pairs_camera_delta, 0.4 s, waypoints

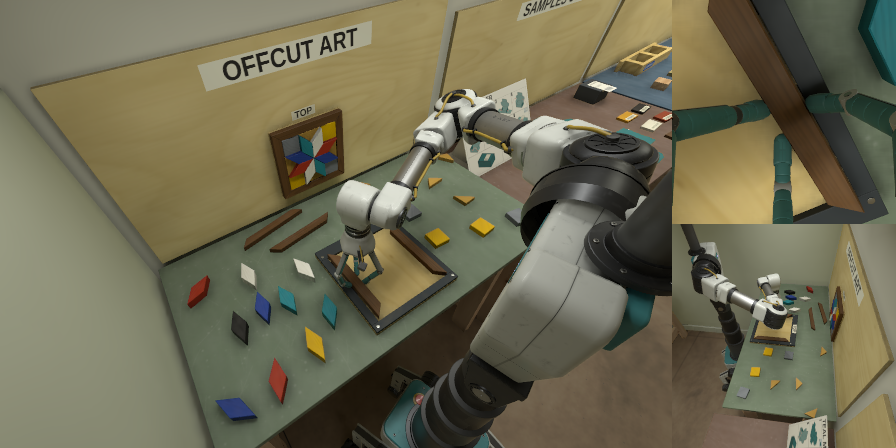R 60 152 873, 5 68 73, -90 -28 32, 30, tips 0 -19 199, 23 13 200, -17 8 198. Base. Camera 788, -5 -68 -73

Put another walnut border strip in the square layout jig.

position x=+1 y=+7 z=+7 rotation rx=+0.2 ry=-0.8 rz=-0.4 grip=-15 thumb thumb_x=+0 thumb_y=+1 thumb_z=+0 index index_x=-4 index_y=-2 index_z=-1 middle middle_x=+3 middle_y=+0 middle_z=+0 | base forward=+0 left=+0 turn_left=+0.0
